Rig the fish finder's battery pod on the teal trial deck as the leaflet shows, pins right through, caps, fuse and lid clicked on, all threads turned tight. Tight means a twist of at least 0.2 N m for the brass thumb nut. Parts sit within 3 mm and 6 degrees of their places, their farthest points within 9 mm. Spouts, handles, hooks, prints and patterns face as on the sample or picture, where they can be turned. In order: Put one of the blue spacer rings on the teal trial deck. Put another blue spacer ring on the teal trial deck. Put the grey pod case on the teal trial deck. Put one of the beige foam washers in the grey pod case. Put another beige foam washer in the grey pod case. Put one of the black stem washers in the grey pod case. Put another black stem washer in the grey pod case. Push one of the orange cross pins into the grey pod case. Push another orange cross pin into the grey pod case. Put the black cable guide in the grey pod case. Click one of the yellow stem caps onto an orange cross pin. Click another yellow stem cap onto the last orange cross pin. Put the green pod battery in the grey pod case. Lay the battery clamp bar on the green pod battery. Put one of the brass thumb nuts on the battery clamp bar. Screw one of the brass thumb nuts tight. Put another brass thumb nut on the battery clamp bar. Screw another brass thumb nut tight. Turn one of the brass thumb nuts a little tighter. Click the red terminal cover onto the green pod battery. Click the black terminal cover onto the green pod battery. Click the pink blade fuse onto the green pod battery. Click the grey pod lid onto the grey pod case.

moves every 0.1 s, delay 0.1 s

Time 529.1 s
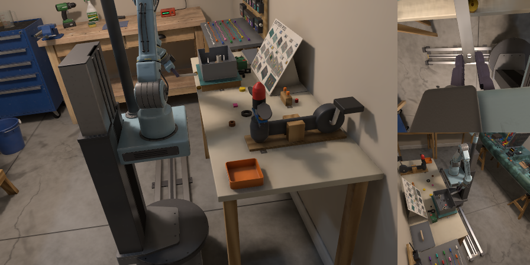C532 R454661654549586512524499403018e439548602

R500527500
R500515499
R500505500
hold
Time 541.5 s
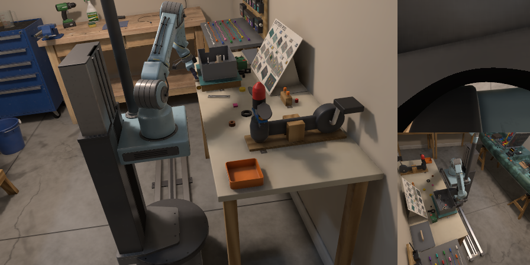C532 R477677691534594502509499400056e461575627

R503508500e505505502
hold
hold
R500499500500500500489
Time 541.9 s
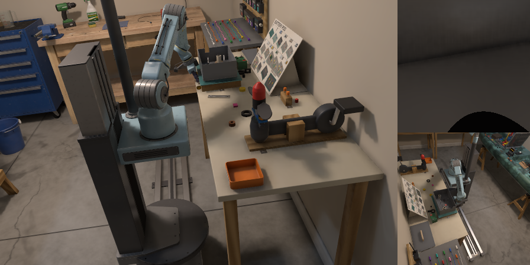C532 R478680691534594503509500400056e463578628

hold
hold
hold
R500500500500500500497
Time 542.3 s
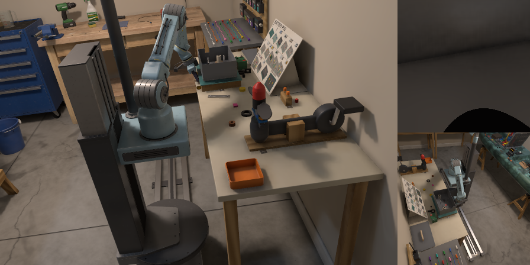C532 R478680691534594503509500400047e463578628

hold
hold
hold
R491497500
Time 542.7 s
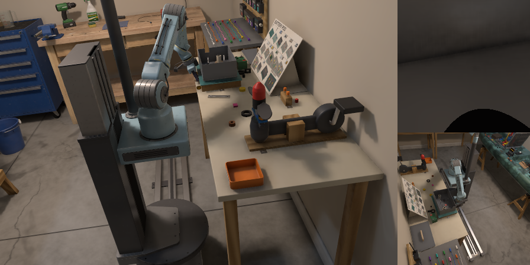C532 R478680691534594503509500400044e463578628

R482493499
R480487498
R484482498500501500500
R490471498500504500500
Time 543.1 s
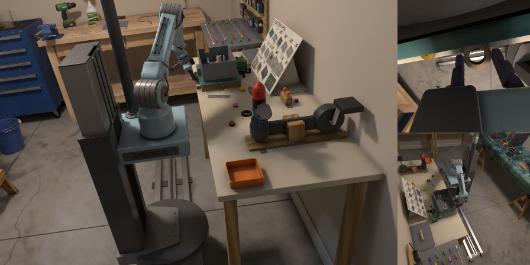C532 R472677690534594503509500400044e459575627

R496462499500508500500
R501454500500512500500
R502451499500515500500
R505450496500516500500
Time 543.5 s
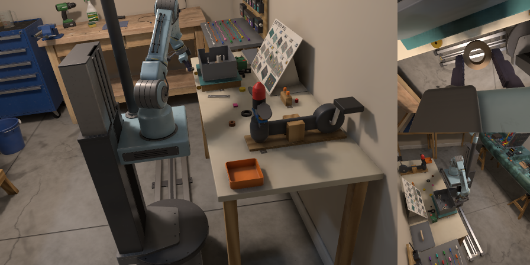C532 R470661690535594499497500400044e456568622

R511454493500515500500
R523467489500515500500e508490488
R533482485500515500500e515493489
R541495481500515500500
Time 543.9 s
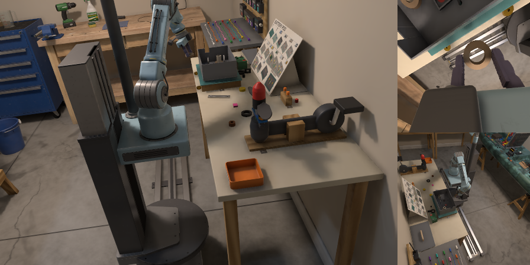C532 R475641687534594491473500404044e456561616

R545501478500516500500
R547504477499516500500
R548504478499516500500
R547505478500516500500
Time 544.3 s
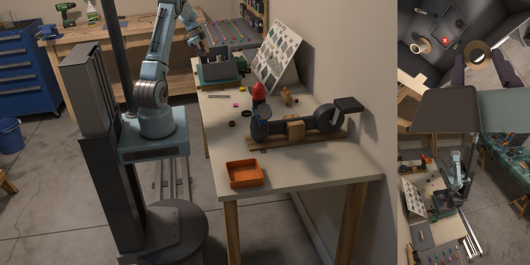C532 R497641676530594482448500414044e466560612

R545509479500515500500
R541515481500513500500
R534521484500510500500
R521521490
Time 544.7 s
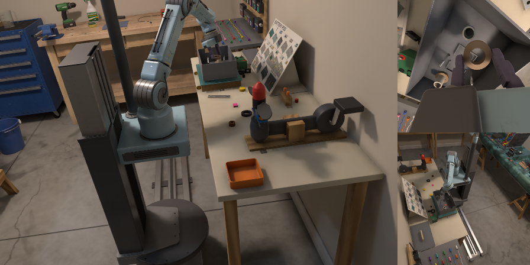C532 R514645668525594476433500426044e473563611

R508518496500501500500
R501511499
hold
hold
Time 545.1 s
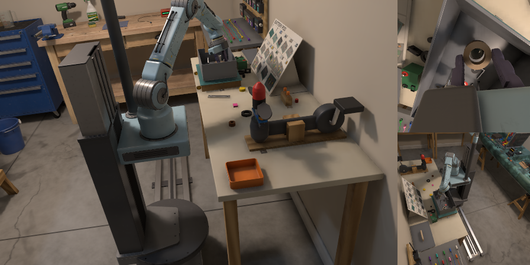C532 R519652665524594475430500429044e477566612

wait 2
R500500500
R500503500
R500507500
R500511500500501499500
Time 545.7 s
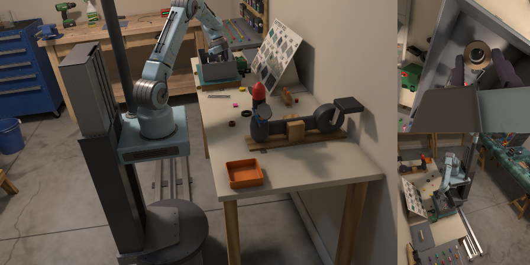C532 R519653665524594475430500429044e477566612

R500513500
R500517500
R500521500e507509504
R500521500
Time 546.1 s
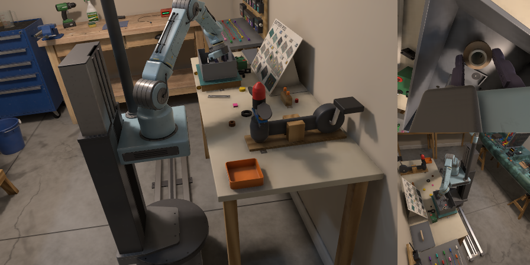C532 R519660665525594475429500430045e478568614

R500516499
R500509500
R500503500501500500490
R500501500500500500490
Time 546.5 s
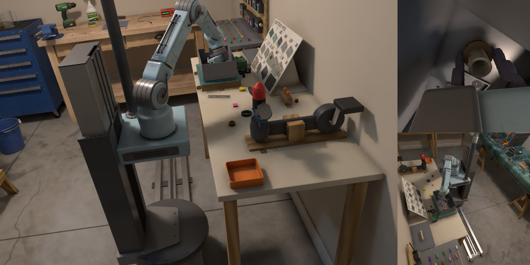C532 R519666665525594475429500430046e480571615

R500500500500500500490
hold
hold
hold
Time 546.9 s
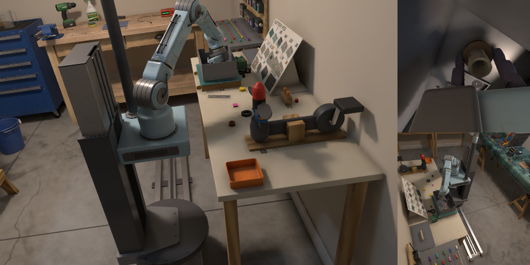C532 R519666665525594476429501430045e480571615

R500500500500500500510
R500500500500500500509
hold
hold
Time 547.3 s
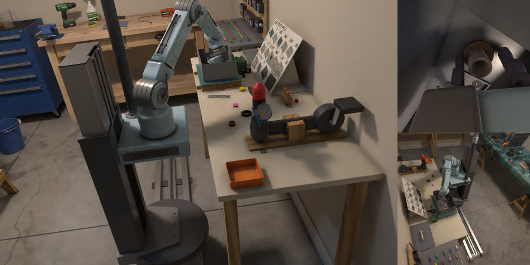C532 R519666665525594476429501430055e480571615

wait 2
R501500501
R501499501
R501491501
R501480500
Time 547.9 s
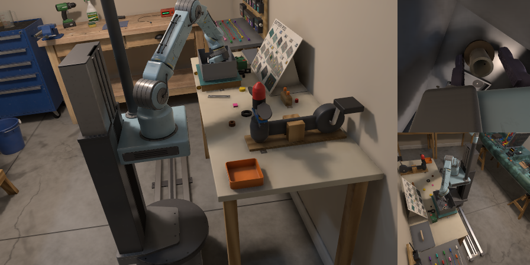C532 R520665665525594475429500430055e480572615

R500467500
R500457500
R500454500
R500456500
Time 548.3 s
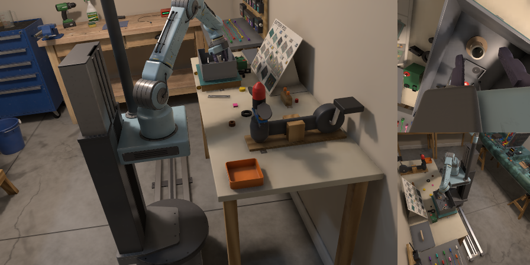C532 R520650665525594476429501430055e477566612

R500465500
R500477501
R501490500
R501497500
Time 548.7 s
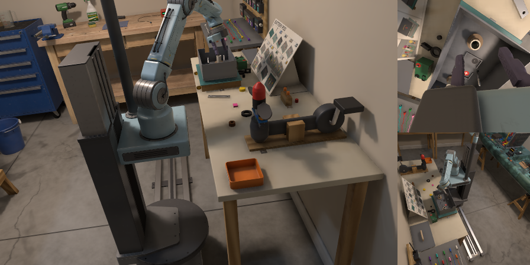C532 R520636665525594476429500430055e474561608

R500500500
hold
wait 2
B500505500
B500516500
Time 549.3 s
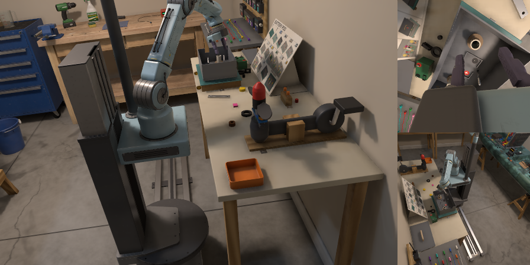C532 R520636665525594476429501430055e474561608

B500531500
B500543500
B500546500
B500540500
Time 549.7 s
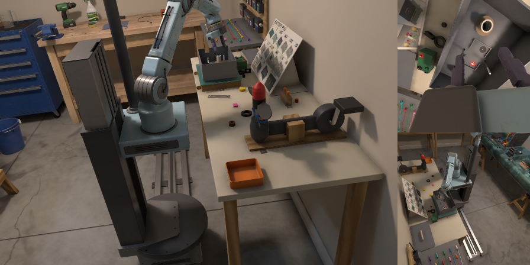C532 R519636680525594476429501430055e473561620

B500527500
B500511500
hold
hold
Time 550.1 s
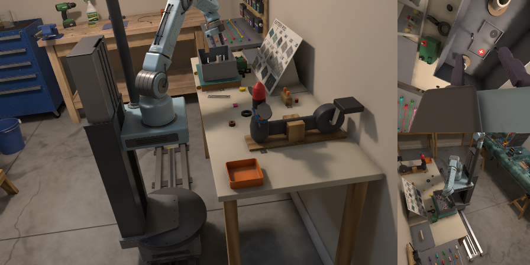C532 R518636690525594475429500430055e472561633

R501491501500495500500 B500501500
R502483501500488500500
R505481500501478501500
R509486500501469502503
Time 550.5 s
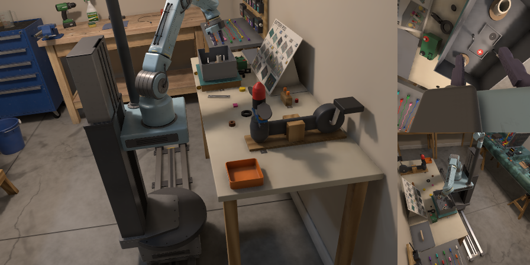C532 R518631690528594479439500421055e471559631

R513493500501466502500
R513500501500464501500
R513504500500465501500
R512507500500465502500
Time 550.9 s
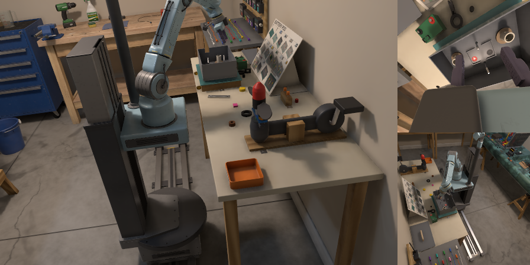C532 R524629690532595496487500401058e474555623

R512509500500464502500
R510510500500464502500
R509510500499465501500
R509511500499465501500e525508485
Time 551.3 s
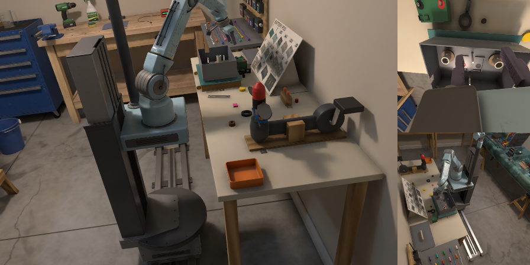C532 R529633690526596511541500409058e481554616

R508511500499465502500e528511485
R509511499499465502500e528512486
R507511500499464501500
R507512499499464501500
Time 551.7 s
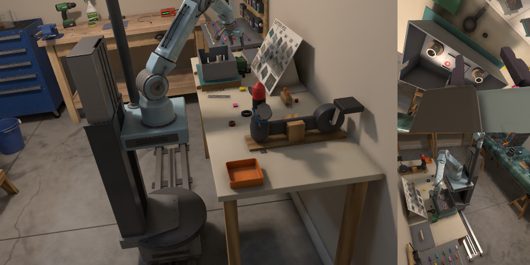C532 R532638690515597521582500442058e493559610

R507512499498464500500
R506512499498464500500
R505513499499465500500
R506514498499464500500
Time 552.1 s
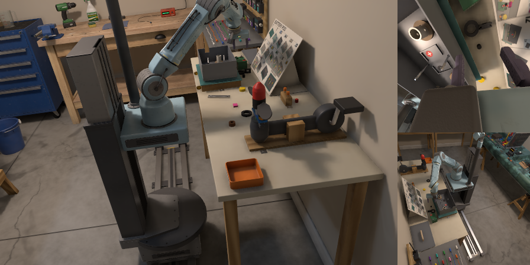C532 R535644690500597523600500501058e506569606

R505513498498465500500
R504513499498464500500
R504514498499465499500
R504514498499464499500
